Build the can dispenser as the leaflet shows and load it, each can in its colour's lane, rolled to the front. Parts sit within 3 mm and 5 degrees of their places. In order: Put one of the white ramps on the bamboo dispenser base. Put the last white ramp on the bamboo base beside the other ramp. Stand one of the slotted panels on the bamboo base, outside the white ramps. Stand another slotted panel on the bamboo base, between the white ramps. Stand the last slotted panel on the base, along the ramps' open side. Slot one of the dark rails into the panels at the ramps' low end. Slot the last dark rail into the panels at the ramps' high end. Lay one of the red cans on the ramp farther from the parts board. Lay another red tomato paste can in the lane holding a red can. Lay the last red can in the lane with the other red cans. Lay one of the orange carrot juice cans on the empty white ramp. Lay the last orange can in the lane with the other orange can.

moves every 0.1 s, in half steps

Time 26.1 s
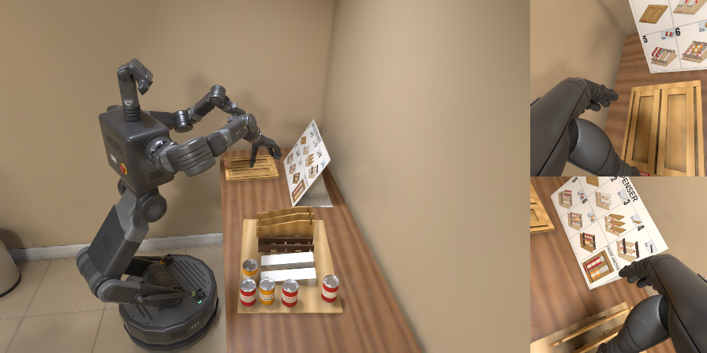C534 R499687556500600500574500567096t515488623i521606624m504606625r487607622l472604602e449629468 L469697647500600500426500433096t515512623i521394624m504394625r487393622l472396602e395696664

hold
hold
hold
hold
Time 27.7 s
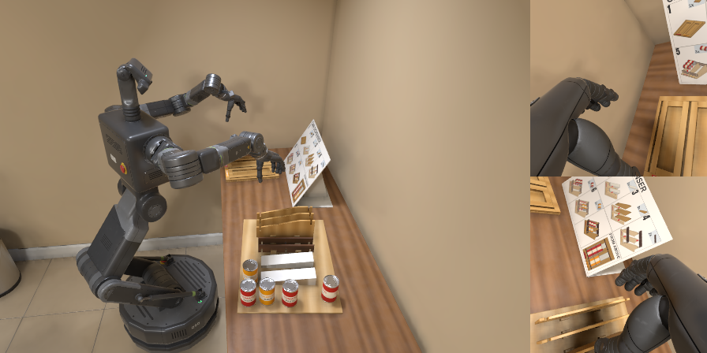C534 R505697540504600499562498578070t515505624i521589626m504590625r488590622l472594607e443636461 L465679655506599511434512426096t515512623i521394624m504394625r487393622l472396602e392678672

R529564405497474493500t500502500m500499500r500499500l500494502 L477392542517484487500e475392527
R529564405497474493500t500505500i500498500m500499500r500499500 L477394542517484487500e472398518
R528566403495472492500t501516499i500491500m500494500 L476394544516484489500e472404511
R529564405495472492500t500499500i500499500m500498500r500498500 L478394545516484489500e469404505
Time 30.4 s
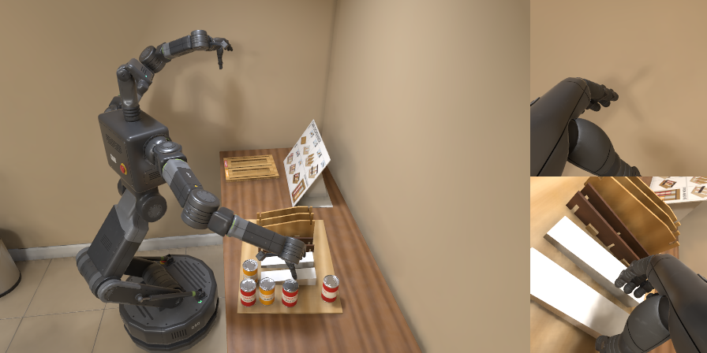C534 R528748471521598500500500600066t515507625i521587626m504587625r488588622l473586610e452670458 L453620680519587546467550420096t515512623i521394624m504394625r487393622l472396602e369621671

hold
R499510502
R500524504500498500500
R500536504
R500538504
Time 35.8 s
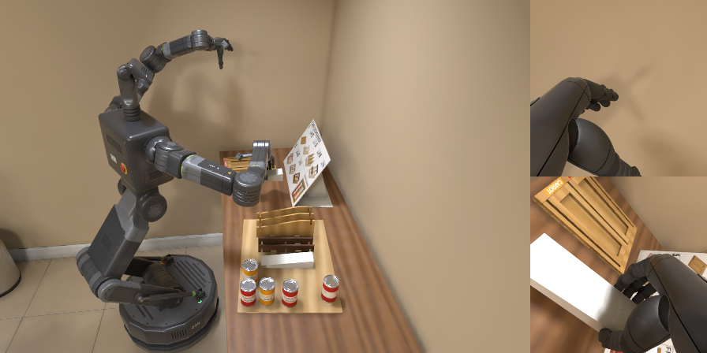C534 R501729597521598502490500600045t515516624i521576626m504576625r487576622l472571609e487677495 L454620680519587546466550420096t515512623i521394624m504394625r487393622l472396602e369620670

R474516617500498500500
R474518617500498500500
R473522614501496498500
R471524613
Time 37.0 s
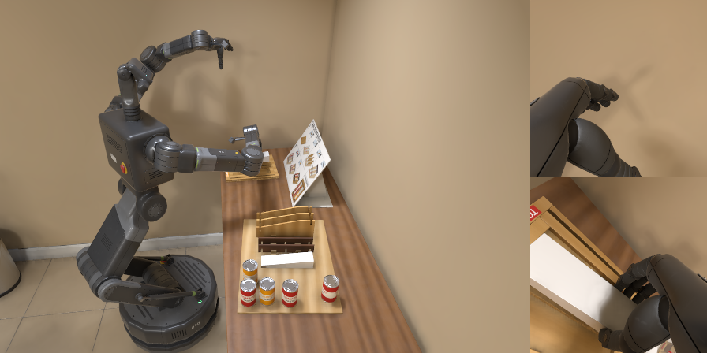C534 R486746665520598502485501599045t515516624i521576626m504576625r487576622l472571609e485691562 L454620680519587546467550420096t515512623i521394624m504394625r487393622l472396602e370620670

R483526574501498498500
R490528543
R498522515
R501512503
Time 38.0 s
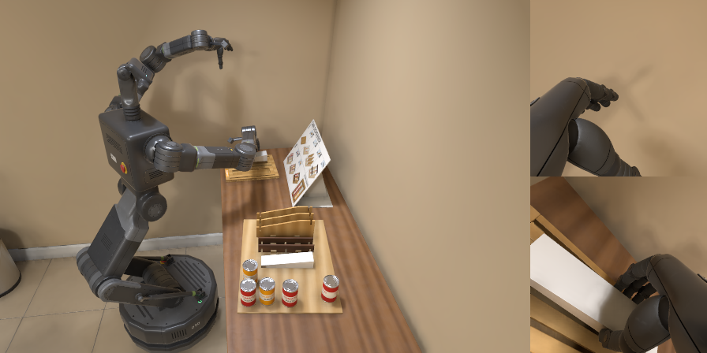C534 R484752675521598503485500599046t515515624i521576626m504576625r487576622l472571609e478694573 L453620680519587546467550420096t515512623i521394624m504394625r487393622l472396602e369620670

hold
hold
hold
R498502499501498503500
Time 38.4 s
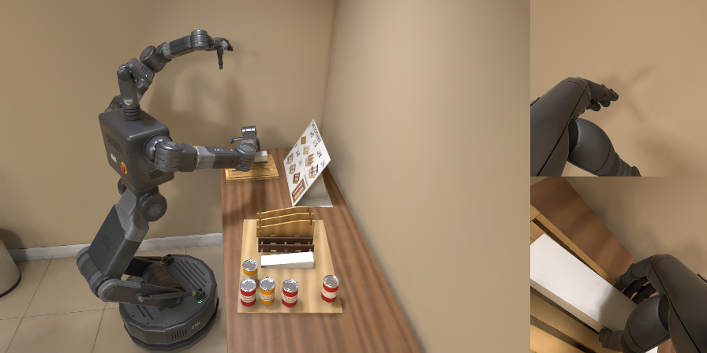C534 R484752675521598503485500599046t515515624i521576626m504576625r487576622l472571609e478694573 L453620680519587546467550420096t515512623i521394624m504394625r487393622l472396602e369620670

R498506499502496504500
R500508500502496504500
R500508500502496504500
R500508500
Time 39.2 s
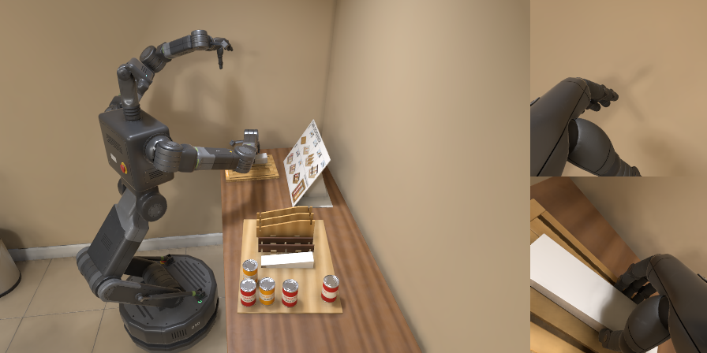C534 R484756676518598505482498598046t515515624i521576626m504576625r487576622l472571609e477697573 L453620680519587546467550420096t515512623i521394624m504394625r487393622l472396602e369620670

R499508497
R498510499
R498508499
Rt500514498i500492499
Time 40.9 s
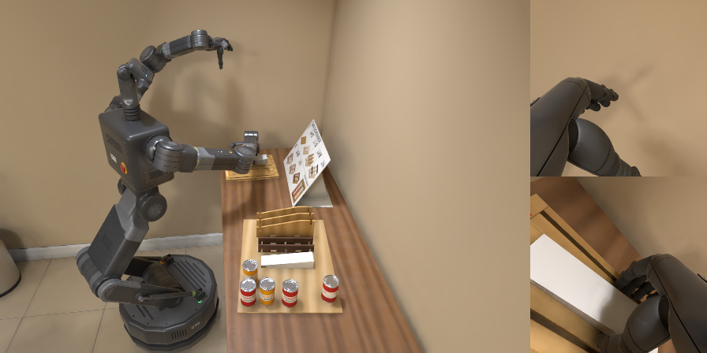C534 R484758675518598505482498598061t515509624i521585626m504584625r487584622l473585609e476698573 L453620680519587546466550420096t515512623i521394624m504394625r487393622l472396602e369620670

R499470497
R503452483t500498500i500503500m500503500r500503500l500501500
R507446457l501501500
R517452426500502500500l501501500
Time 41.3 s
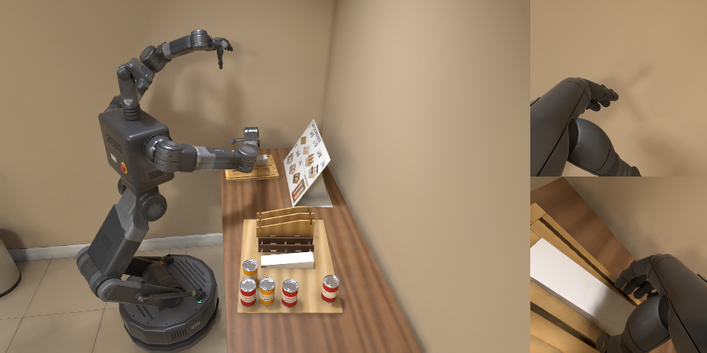C534 R485750671518598505482498598065t515507624i521587626m504586625r487587622l473587609e480694569 L453620681519587546467550420096t515512623i521394624m504394625r487393622l472396602e369620670

R523464400l500502500
R525478385498504499500l500502500
R525482382
R525482382497504501500e531482388
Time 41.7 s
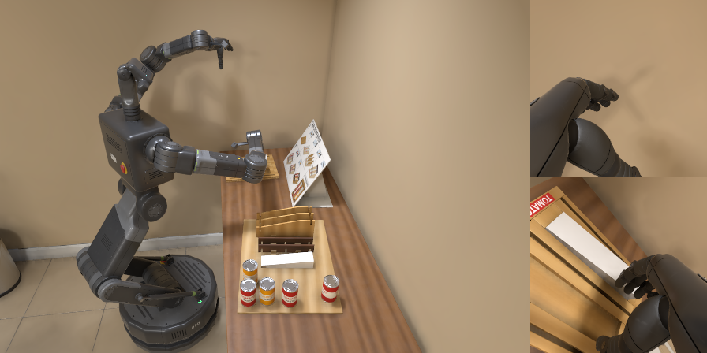C534 R491745649519598505484499599065t515507624i521587626m504587625r487587622l473589609e489692549 L454620680519587546466550420096t515512623i521394624m504394625r487393622l472396602e369620670

R526480383499504502500e523478388
R525480385
R525480385500502500500
R525482382498504499500
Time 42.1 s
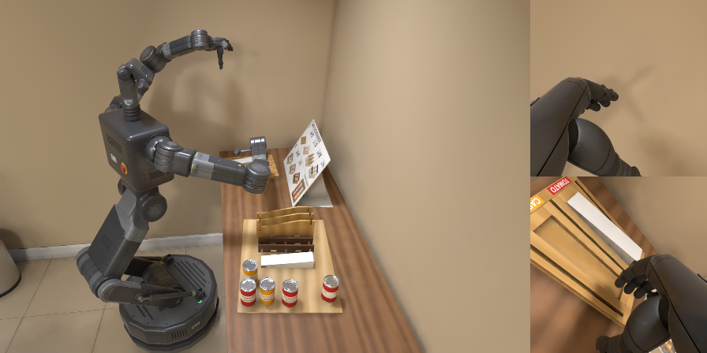C534 R496742626519598504486498599065t515507624i521587626m504587625r487587622l473588609e492688526 L454620680519587546466550420096t515512623i521394624m504394625r487393622l472396602e370620670

R524482383
R524480383497504501500
R525480385
R525480385500504500500
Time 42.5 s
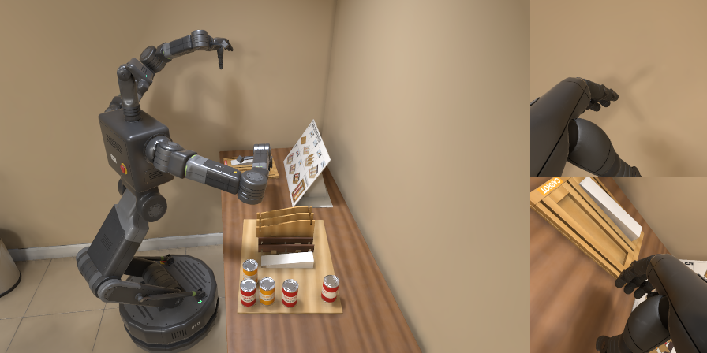C534 R501738604519598503488499599065t515507624i521587626m504587625r487587622l473588609e489683504 L454620680519587546466550420096t515512623i521394624m504394625r487393622l472396602e370620670

R524480386
R525480385498504499500
R525482385
R525484385497504501500
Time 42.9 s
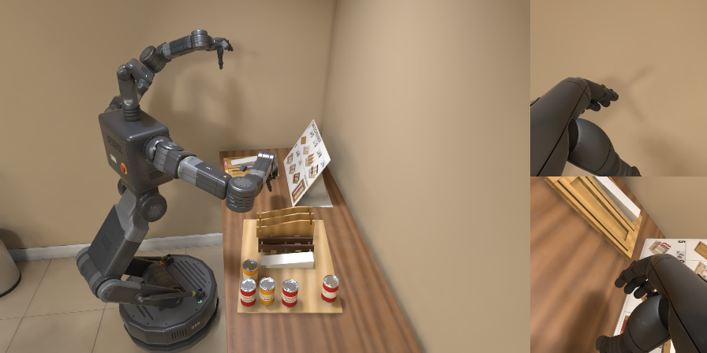C534 R507735581520598503491499600065t515507624i521587626m504587625r487587622l473588609e481676485 L454620680519587546466550420096t515512623i521394624m504394625r487393622l472396602e370620670

R525486385
R524488386500504500500
R524492383
R525494382500504500500
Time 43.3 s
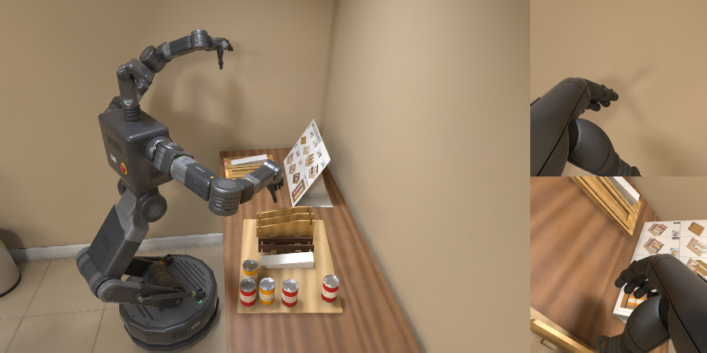C534 R512733558520598502493499600065t515507624i521587626m504587625r487587622l473588609e469668471 L454620680519587546466550420096t515512623i521394624m504394625r487393622l472396602e369620670

R525498385e443470451
R525502385498504499500
R526504387
R526510383497504501500
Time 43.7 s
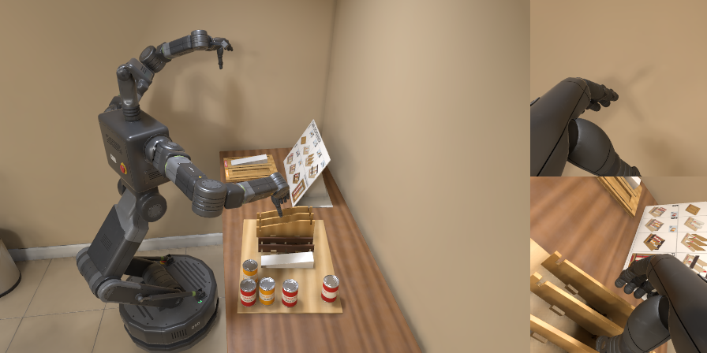C534 R517734535520598502495499600065t515507624i521587626m504587625r487587622l473588609e459663462 L453620680519587546466550420096t515512623i521394624m504394625r487393622l472396602e369620670

R526510383
R525512385498504499500
R525514385
R525516385498504499500
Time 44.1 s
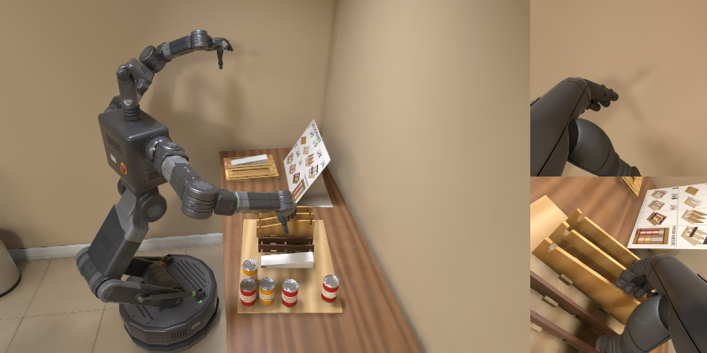C534 R523737512520598501498500600065t515507624i521587626m504587625r487587622l473588609e452661458 L453620680519587546466550420096t515512623i521394624m504394625r487393622l472396602e369620670

R526514387
R524520398500502500500
R520534414500502500500
R513542440498502499500
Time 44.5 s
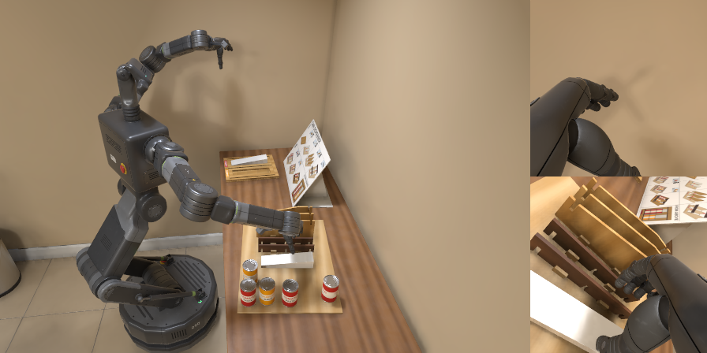C534 R527743493520598501499499600065t515507624i521587626m504587625r487587622l473588609e452663458 L453620680519587546467550420096t515512623i521394624m504394625r487393622l472396602e369620670

R507544469
R502532492
hold
hold
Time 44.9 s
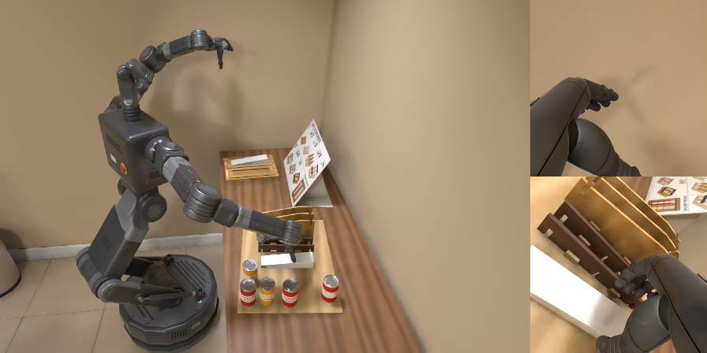C534 R528748490521598500500500600065t515507624i521587626m504587625r487587622l473588609e454665459 L453620680519587546466550420096t515512623i521394624m504394625r487393622l472396602e369620670

hold
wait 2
R499498502
R498500503
R499500506
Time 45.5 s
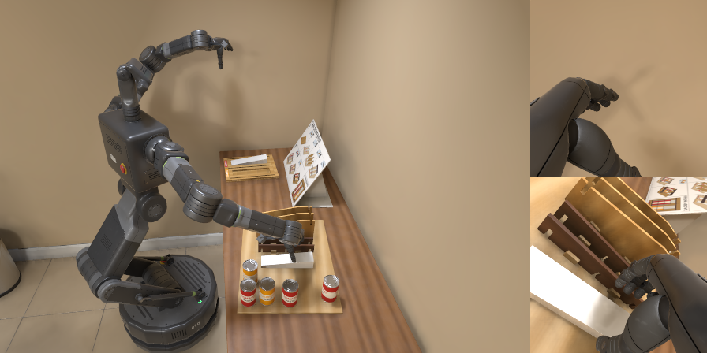C534 R528748491521598500500500600065t515507624i521587626m504587625r487587622l473588609e454665459 L453620680519587546467550420096t515512623i521394624m504394625r487393622l472396602e369620670

hold
hold
hold
R498510499
R498524499
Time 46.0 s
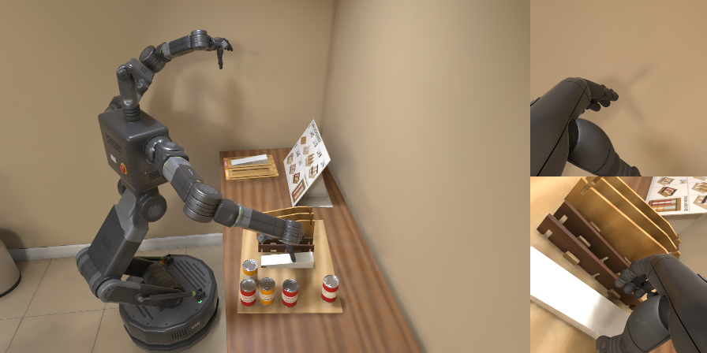C534 R528749491521598500500500600065t515507624i521587626m504587625r487587622l473588609e454665459 L453620680519587546467550420096t515512623i521394624m504394625r487393622l472396602e369620670

R497534501
R499534502
R499530502
R499524502
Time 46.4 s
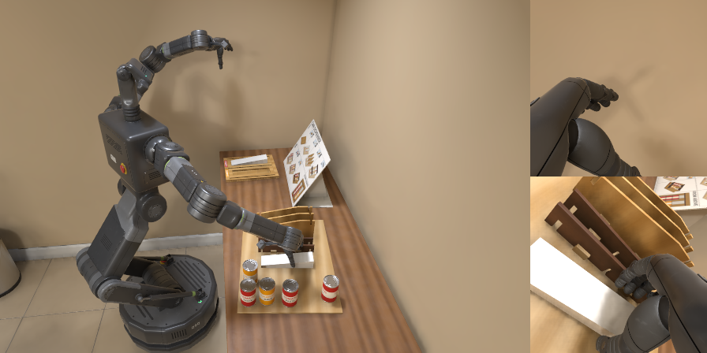C534 R528756491521598500500500600065t515507624i521587626m504587625r487587622l473588609e457667461 L454620680519587546466550420096t515512623i521394624m504394625r487393622l472396602e369620670

R499512502
R499504502
Rm501501500
Rt500503500i500499500m501497500r500498500l499500500
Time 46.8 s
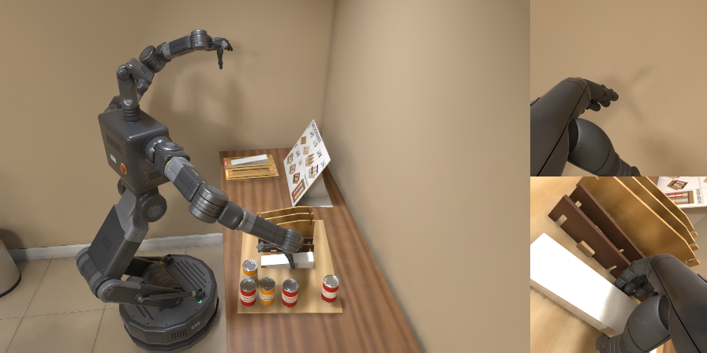C534 R528758491521598500500500600065t515507624i521587626m504587625r487587622l473588609e458667462 L453620680519587546466550420096t515512623i521394624m504394625r487393622l472396602e369620670

Rt500508500i500493500m500492500r500492500l500494500
R499498502t500512500i500490500m500488500r500488500l500491500
Ri500489500m500495500r500494500l500492499
Rt500503500i500495500m500495500r500495500l499499499
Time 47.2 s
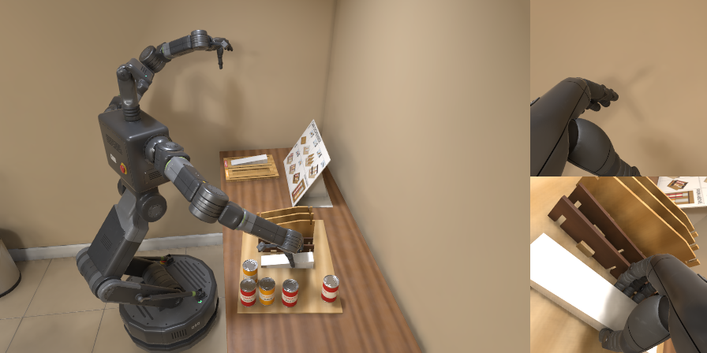C534 R528758491521598500500500600048t515515625i521578626m504578625r487578622l473579609e458667462 L453620680519587546467550420096t515512623i521394624m504394625r487393622l472396602e369620670

Rt501504499m500498499r500499499l500497500
Rt502518497i500492499m500494499r500497499l500496500
Rt503531492i500485497m500492498r501496499
Rt502533491i500483496m500491498
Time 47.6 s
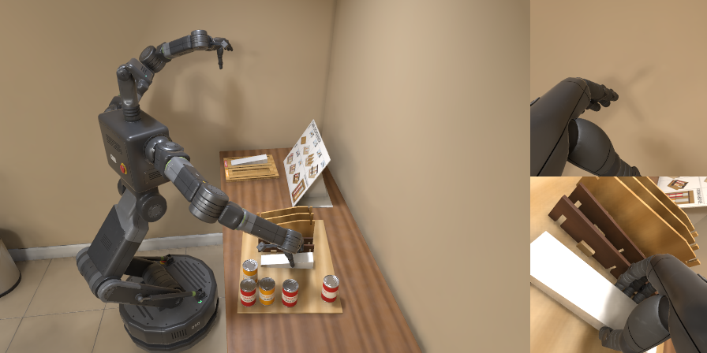C534 R528758491521598500500500600045t516518624i521577626m504577625r487577621l473575609e458667462 L453620680519587546467550420096t515512623i521394624m504394625r487393622l472396602e369620670

Rt501530492i500482496m500488497l500498500
Rt501527494i500484497m500489498l500497500
Rt500524494i500486497m501490498r500497500
Rt500520496i500488498m501492499
Rt499517497i500490499m500493499r500498500
R499486502t499513498i500492499m500494499
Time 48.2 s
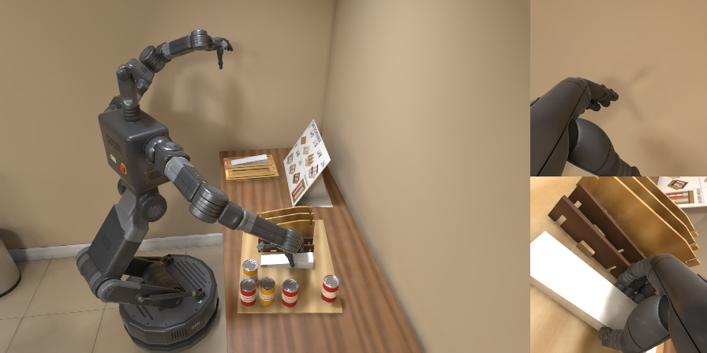C534 R528758491521598500500500600045t516517624i521577626m504577626r488577622l472572609e458667462 L453620680519587546467550420096t515512623i521394624m504394625r487393622l472396602e369620670

R499470502t499512498i500493499
R499444506t499511498i500494499m500495499
R495420516r500499500
R489408533500498500500t499514498i500493499
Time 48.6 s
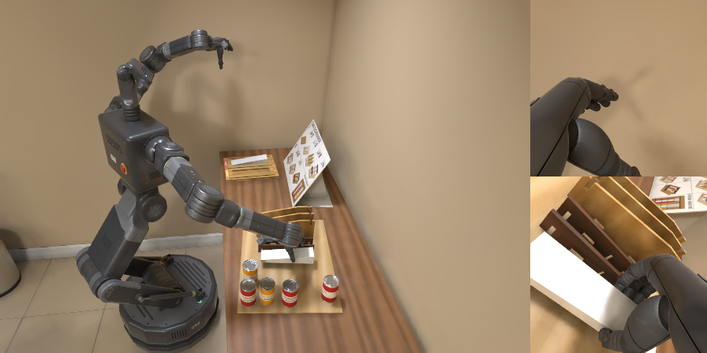C534 R528749492521598500500500600046t515516624i521576625m504576626r488576622l472572609e454665459 L454620680519587546466550420096t515512623i521394624m504394625r487393622l472396602e369620670

R485410556t499517498i500492499m500494499r500498500
R480422579t500518497
R477436596502498501500
R474448606502496501500t500516497
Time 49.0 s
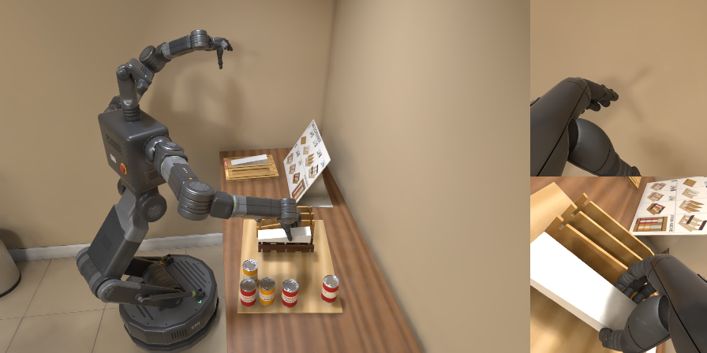C534 R524734505521598500498500600045t515516624i521577626m504577626r487577622l472572609e450661457 L453620680519587546467550420096t515512623i521394624m504394625r487393622l472396602e369620670

R474456608
R472458612500496500500t500515498
R471462613
R471468613500496500500
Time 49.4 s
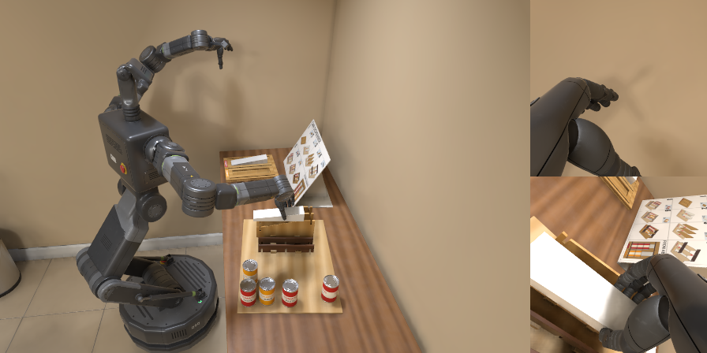C534 R519726526521598500496500600045t515516624i521576626m504576626r487577622l472572609e453659459 L453620680519587546467550420096t515512623i521394624m504394625r487393622l472396602e369620670

R472474616
R472482616t500514498i499493499
R472490616503498499500
R470498615503496499500
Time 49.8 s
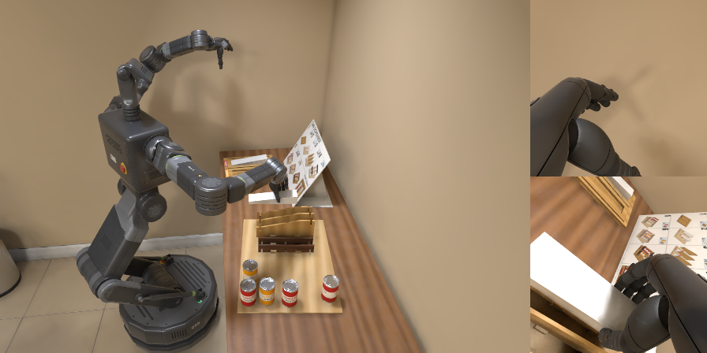C534 R514723549521598501494500600045t515516624i520576626m504576626r487576622l472572609e462662464 L454620680519587546467550420096t515512623i521394624m504394625r487393622l472396602e369620670

R469506617
R470512615500496500500
R470520615
R471524613
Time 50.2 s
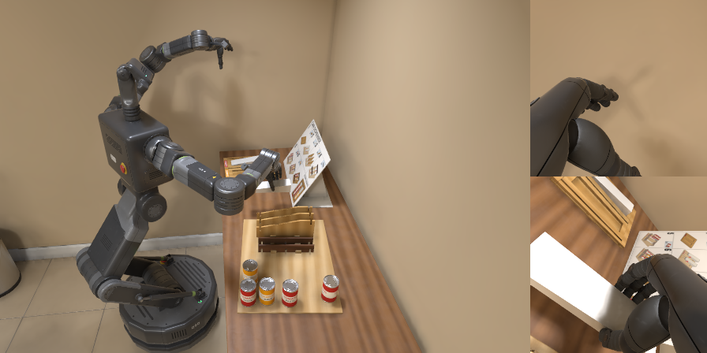C534 R508725571521598502492500600045t515516624i520576626m504576626r487576622l472572609e474671475 L454620680519587546466550420096t515512623i521394624m504394625r487393622l472396602e369620670

R470528611500498500500e557544579
R470530611501496498500e553542583
R470530611501496498500e548538590
R470530611
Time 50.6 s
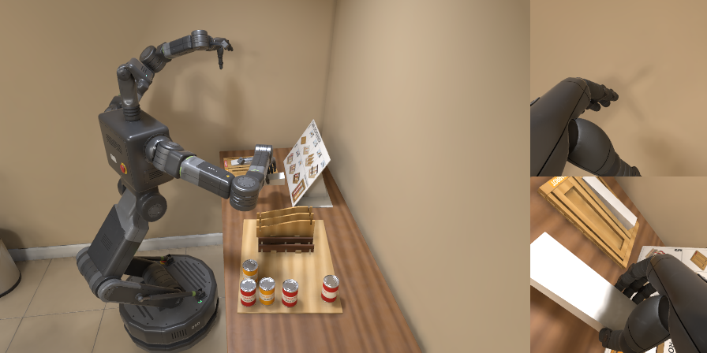C534 R503732593521598502490500599045t515516624i520576626m504576626r487576622l472572609e485680492 L454620680519587546466550420096t515512623i521394624m504394625r487393622l472396602e369620670

R470528611500498500500
R469530610501496498500
R469530610
R470530608503496499500
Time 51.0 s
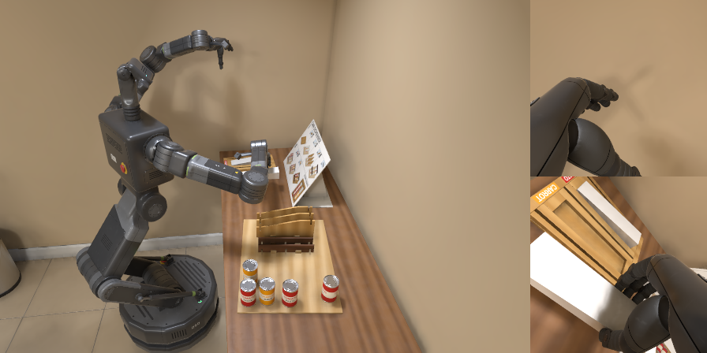C534 R498738615521598503488500599045t515516624i520576626m504576626r487576622l472572609e490688512 L454620680519587546466550420096t515512623i521394624m504394625r487393622l472396602e370620670

R471530609
R471530609500496500500e502526609
R470530611e495522612
R472526605501498498500e488520605
